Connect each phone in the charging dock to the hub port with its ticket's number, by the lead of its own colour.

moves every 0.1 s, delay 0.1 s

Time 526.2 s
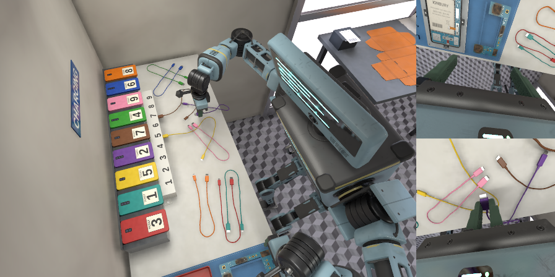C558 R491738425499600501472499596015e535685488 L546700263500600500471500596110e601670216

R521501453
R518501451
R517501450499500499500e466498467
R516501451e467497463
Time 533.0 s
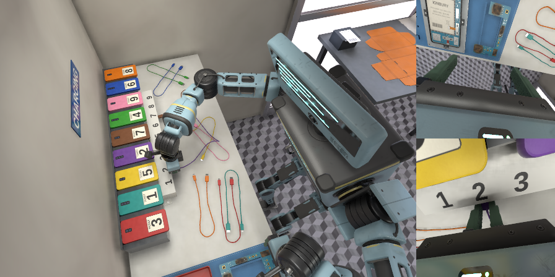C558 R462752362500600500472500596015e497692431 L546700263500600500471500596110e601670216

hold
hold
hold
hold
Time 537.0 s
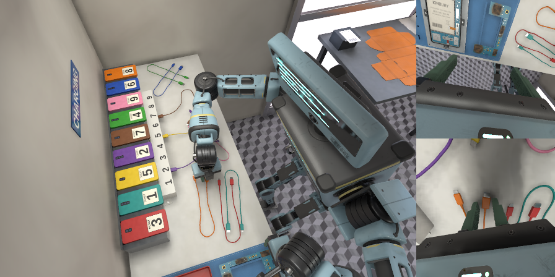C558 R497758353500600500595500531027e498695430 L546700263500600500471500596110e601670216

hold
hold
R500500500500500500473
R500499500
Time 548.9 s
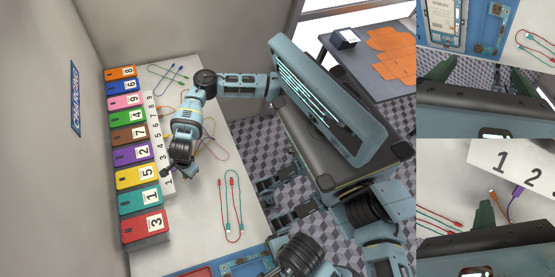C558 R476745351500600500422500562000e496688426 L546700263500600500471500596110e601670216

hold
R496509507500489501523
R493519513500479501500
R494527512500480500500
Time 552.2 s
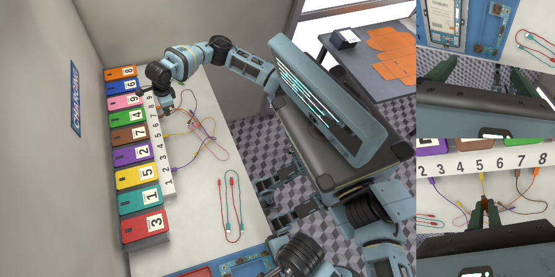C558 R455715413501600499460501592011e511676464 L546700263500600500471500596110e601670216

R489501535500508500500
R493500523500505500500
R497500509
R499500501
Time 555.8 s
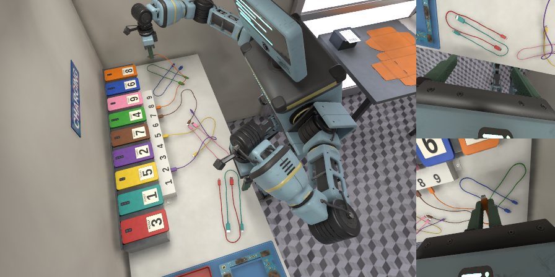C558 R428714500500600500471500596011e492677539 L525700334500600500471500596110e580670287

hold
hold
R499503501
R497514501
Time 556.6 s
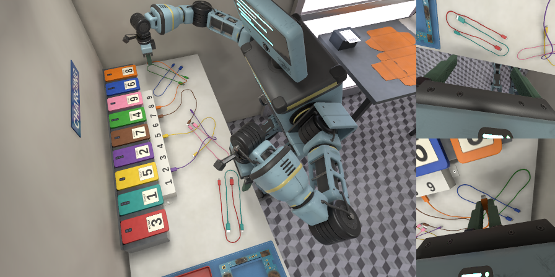C558 R423727500501600500471500596011e491681538 L525700334500600500471500596110e580670287

R472517492
R483506495
R495501498
hold
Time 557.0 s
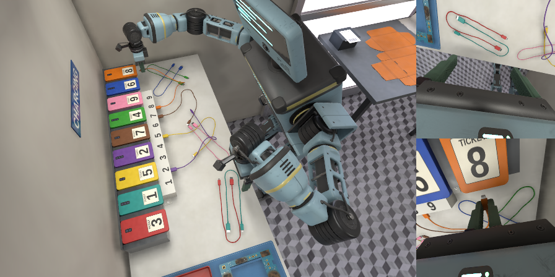C558 R413734497501600500471500596011e484684528 L525700334500600500471500596110e580670287

hold
R496500502
R492500504
R492500502
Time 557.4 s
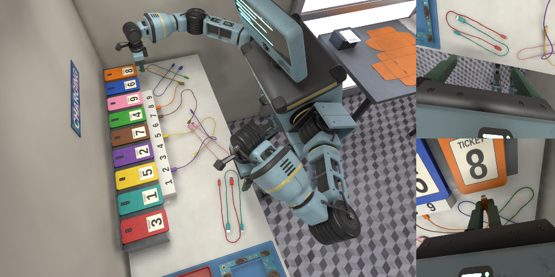C558 R412734498500600500471500596011e484684527 L525700334500600500471500596110e580670287

R493500499
R492500497500500501500
R491501497500500502500
R490501497
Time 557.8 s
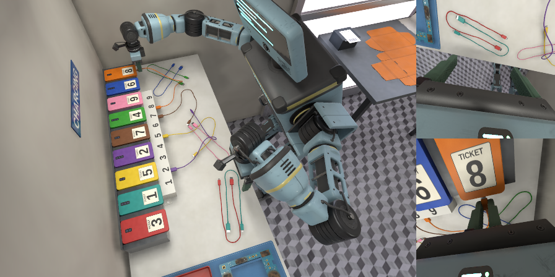C558 R409734498500600500471500596011e482684524 L525700334500600500471500596110e580670287

R489501497499500502500
R491501497
R492501498
R497501499500501502500e501496504
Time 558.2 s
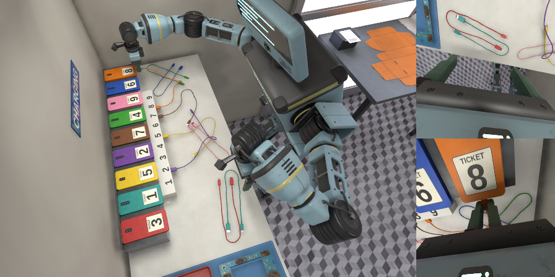C558 R408734497500600500471500596011e481684521 L525699334500600500471500596110e580670287

R501500501501501500500
R502500501
R501500500500500500500
R501500500
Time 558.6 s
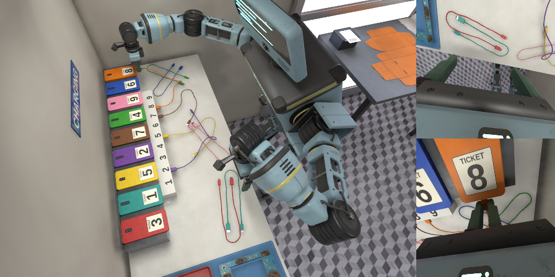C558 R408734497500600500471500596011e482683522 L525700334500600500471500596110e580670287

hold
hold
R500500500500500500512
hold
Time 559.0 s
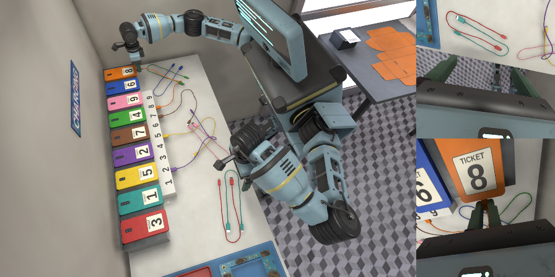C558 R409734497500600500471500596014e482683523 L525700334500600500471500596110e580670287

hold
hold
R501498500
R503487500
R507473500
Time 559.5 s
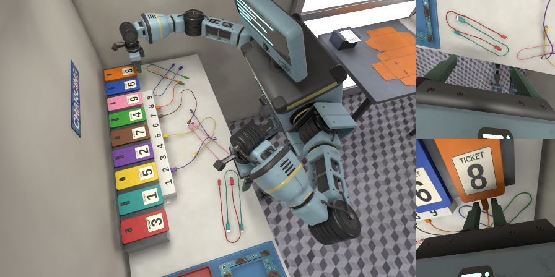C558 R409734497500600500471500596023e482683523 L525700334500600500471500596110e580670287

R518463497
R528460494
R536462492500500499500
R541467490e514488522
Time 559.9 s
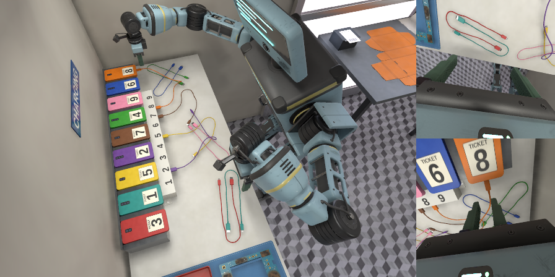C558 R416719496499600500471500596023e485678529 L525700334500600500471500596110e580670287

R546475488e517491524
R549482487e516496523
R551486487e516498520
R552488487e515499518
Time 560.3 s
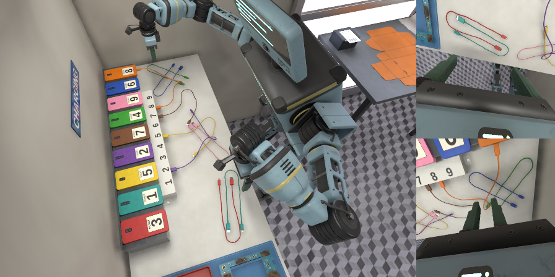C558 R435707491499600500471499596023e492674539 L525699334500600500471500596110e580670287

R552489487e514496515
R551489487e511498512
R544490488e508498508
R534494491e506496505
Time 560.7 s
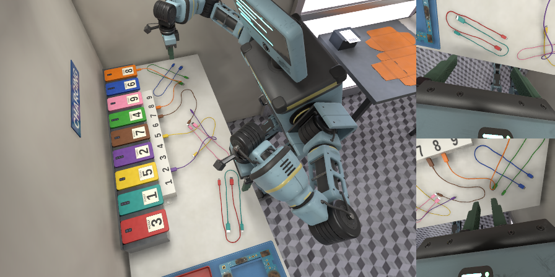C558 R458702485499600500472499596023e498673546 L525700334500600500471500596110e580670287

R518497495e503499503
hold
hold
R500500500
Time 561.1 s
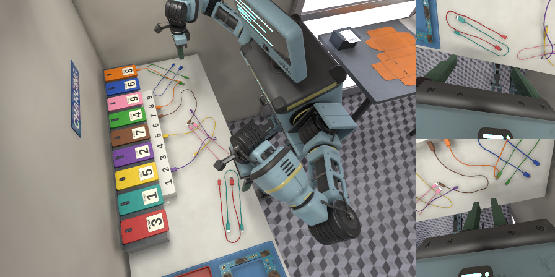C558 R467700483499600500472500596023e500673547 L525700334500600500471500596110e580670287

hold
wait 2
R501500499
hold
hold
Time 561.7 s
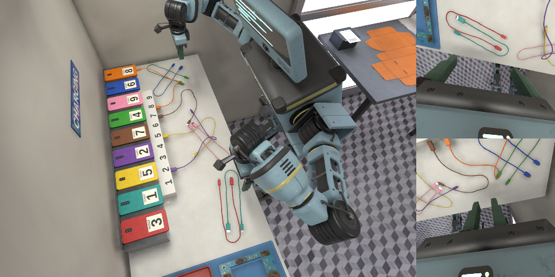C558 R467700483500600500472500596023e500673547 L525700334500600500471500596110e580670287

hold
B500502500
B500508500
B500515500
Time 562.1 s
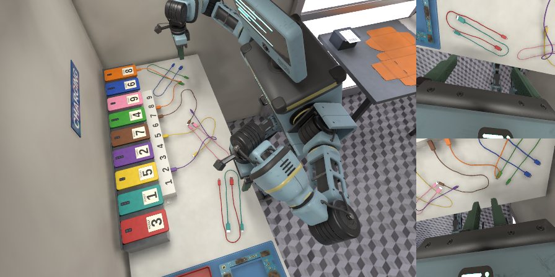C558 R467700482500600500471500596023e500673547 L525699334500600500471500596110e580670287

B500522500
B500528500
B500531500
B500531500
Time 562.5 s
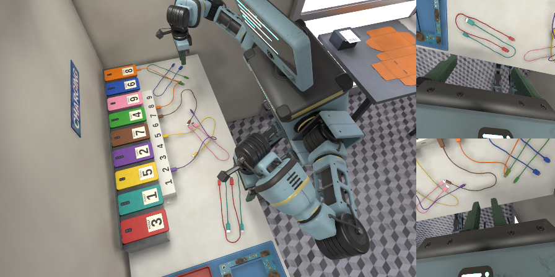C558 R470700472500600500471500596023e503673538 L528700324500600500471500596110e582670278

B500528500
B500525500
B500519500
B500512500
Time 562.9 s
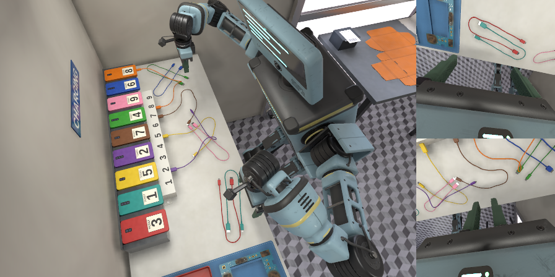C558 R474700460500600500471500596023e506673526 L532700312500600500471500596110e586670266

hold
hold
L499501502500498500460 B500500500
L496508498500491500460
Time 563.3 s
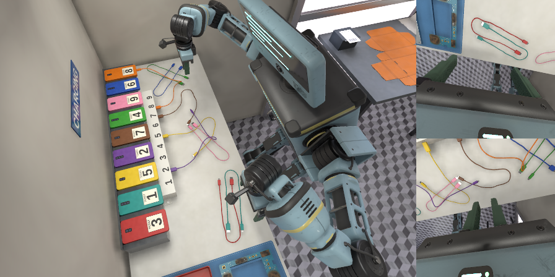C558 R474700459500600500471500596023e507673523 L532700310500600500470500596110e587670263

L493518493500482500460
L489526491500473500460
L486531491500466501460
L486534490500463501460
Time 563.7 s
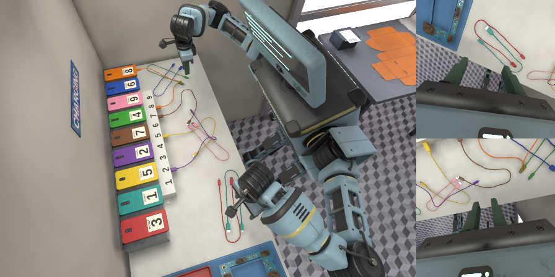C558 R474700458500600500471500596023e507673523 L528709307500600500441501581069e587673262

L486535490500463501465
L486534490500463501500e498506499
L485534490500463501500
L486537491500466501500
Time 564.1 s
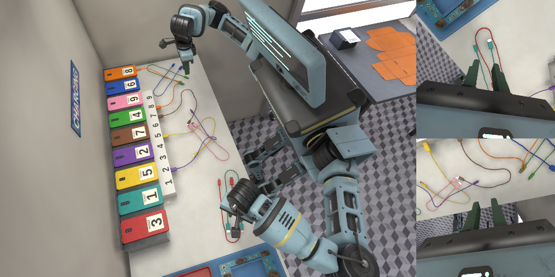C558 R474700458500600500471500596023e507673523 L522724302500600499407500536027e586677262

L489541492501470501500
L493537495501482501500
L497529498500493500500
L500516500
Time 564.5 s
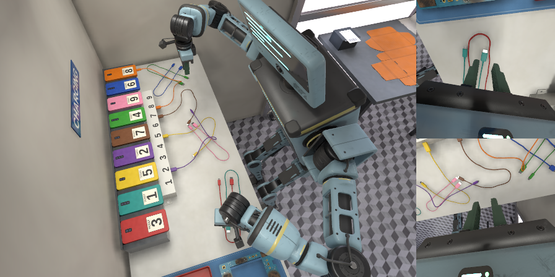C558 R474700458500600500471500596023e507673523 L518741299500600500400500500027e585683262

hold
hold
hold
L500505507500499500486
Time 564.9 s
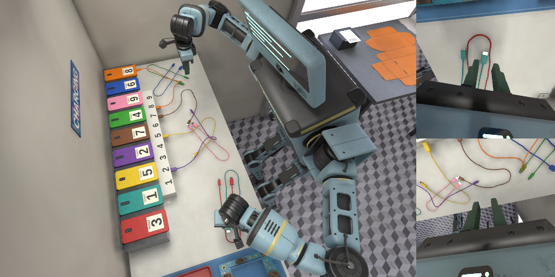C558 R474700458500600500471500596023e507673523 L518743299500600500400500500027e585684262

L501511514
L502515518500499500500
L502517519500498500500
L501520515e491504502
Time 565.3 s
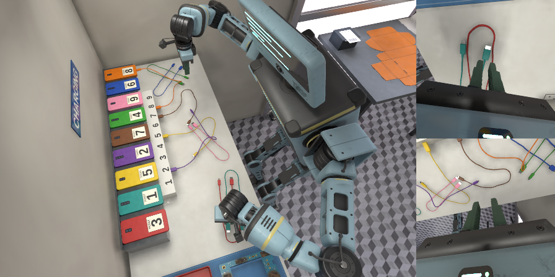C558 R474700458500600500471500596023e507673523 L518748305500600499400500498013e582686262

L500521509e494504501
L500517504
L501513501
L500506500
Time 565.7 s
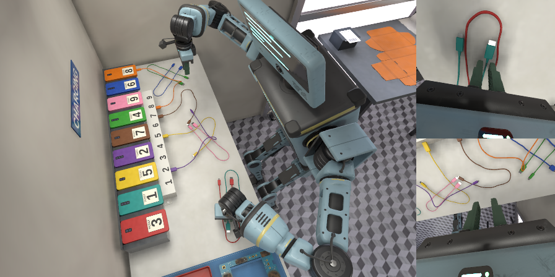C558 R474700458500600500471500596023e507673523 L518757309501600499400501497013e578688263

L500502500
hold
hold
L500501500
L500502500
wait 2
L500502500500500500510
hold
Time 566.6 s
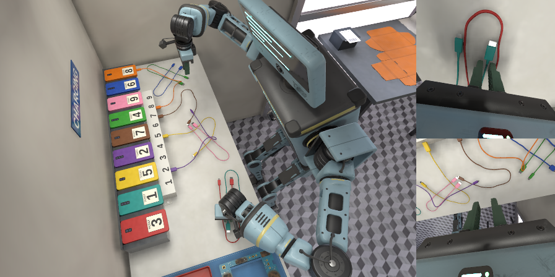C558 R474700458500600500471500596023e507673523 L518758309500600499400500497013e578689263

hold
hold
L501502497
L500500491
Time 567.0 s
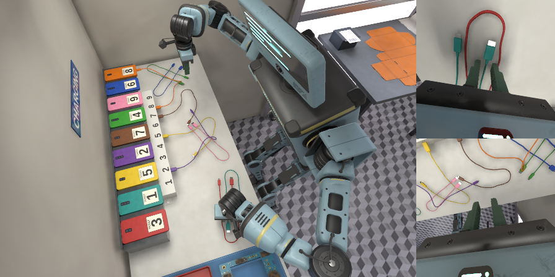C558 R474700458500600500471500596023e507673523 L518758309500600500400500497022e578689263

L500500486
L500500485
L500500489
hold
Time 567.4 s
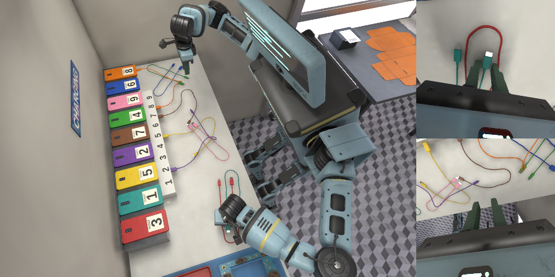C558 R474700458500600500471500596023e507673523 L518758304500600500400500497023e581689263

L500500499
hold
hold
L500500500500500500477
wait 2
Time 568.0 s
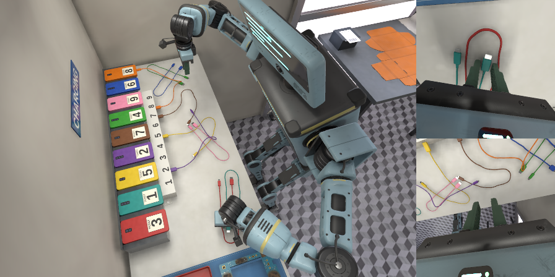C558 R474700458500600500471500596023e507673523 L518758303500600499400500497017e582689263

hold
L500493500
L500480500
L495468503500503500500
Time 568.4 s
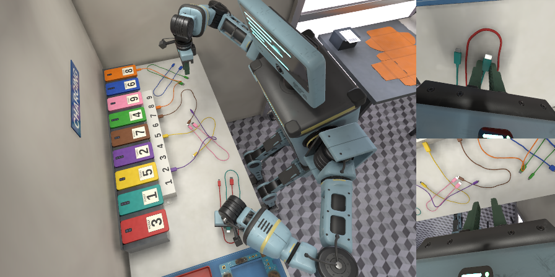C558 R474700458500600500471500596023e507673523 L518757303500600499400500497015e582688262

L487460508500508500500e486483504
L477460514500514500500
L469466520499520500500
L465474525499524500500
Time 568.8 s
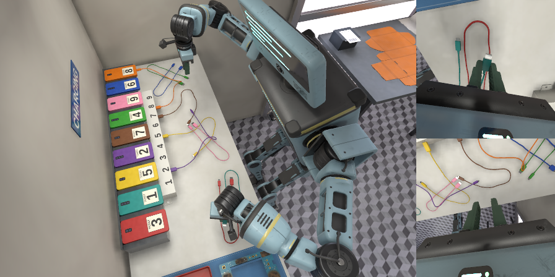C558 R475700458500600500471500596023e507672523 L513740306500600500400500509015e577682264

L463479528500527499500
L464485532500528500500
L466492537500529500500e458494527
L468499540499530500500e459496530
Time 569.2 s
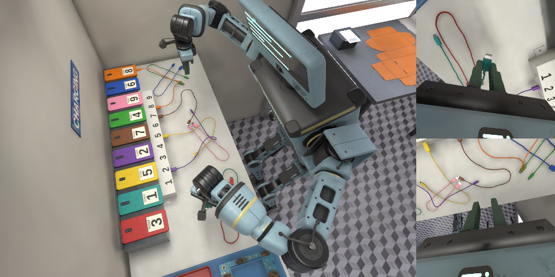C558 R474700458500600500471500596023e507673523 L497731319500600500412500548015e558678273

L469503542499531500500e462498532
L471508542500530500500e465503533
L472513541500529501500e468506534
L474524535500525500500e473512532
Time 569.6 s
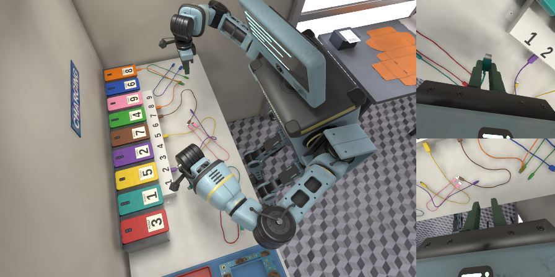C558 R474700458500600500471500596023e507672523 L483732338501600499443501582015e541677287

L475532528500519500500
L480536517500512500500
L485533505501506501500
L490523499
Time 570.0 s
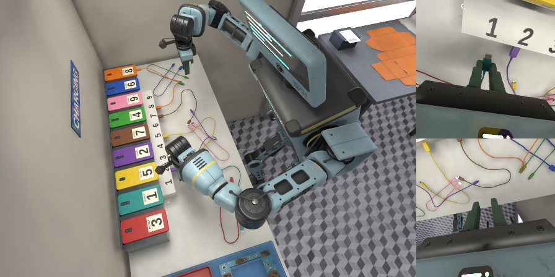C558 R474700458500600500471500596023e507672523 L473745350501600499470501595015e530684301

hold
L500502500
hold
hold
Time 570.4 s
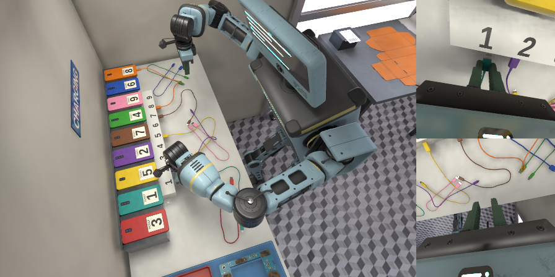C558 R474700458500600500471500596023e507672523 L470751350500600500471500596015e530688302

L500500494
L500501490
L497501492
L494500496
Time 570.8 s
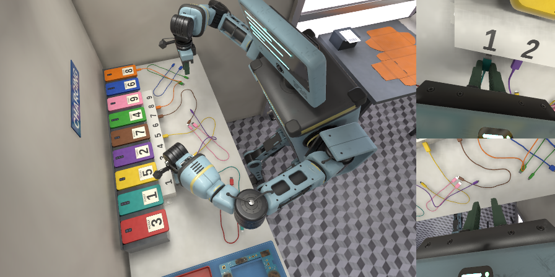C558 R474700458500600500471500596023e507672523 L470751348500600500471500596015e530688300

L490500498499500501500
L488500497499500502500
L486500495499500503500
L483500494499500504500
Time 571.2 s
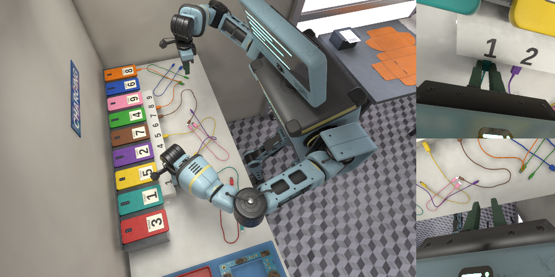C558 R475700458500600500471500596023e507672523 L468751347500600500471500596015e529689302

L484500495
L488500496
L494500497500500503500e501495497
L500500499500500501500
